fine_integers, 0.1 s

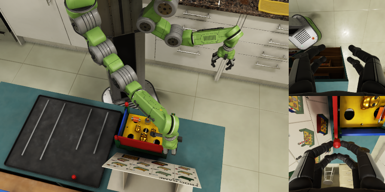R 662 42 160, 8 12 -99, -86 51 0, 14, tips 19 -14 146, 18 15 146, -18 5 143, -18 -6 143. L 261 505 131, 0 0 -100, 56 83 0, 59, tips 19 37 147, 18 -38 147, -18 -37 147, -18 38 147. Base. Camera 1027 -208 1363, -49 15 -86, 30 95 0
66246,4166,15986,-14989,26135,1040,1363,1864,-1419,14578,1842,1544,14589,-1842,539,14287,-1842,-571,14277,26122,50505,13088,9116,30050,-17,5920,1872,3747,14681,1842,-3774,14667,-1842,-3748,14665,-1842,3764,14665,0,0,0

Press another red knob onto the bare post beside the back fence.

66207,4174,15947,-14985,26144,1053,0,1865,69,13907,1842,-522,13613,-1842,-585,13637,-1842,539,13629,26121,50504,13092,9116,30051,-16,5968,1872,3768,14683,1842,-3795,14615,-1842,-3763,14665,-1842,3771,14666,-5,3,2
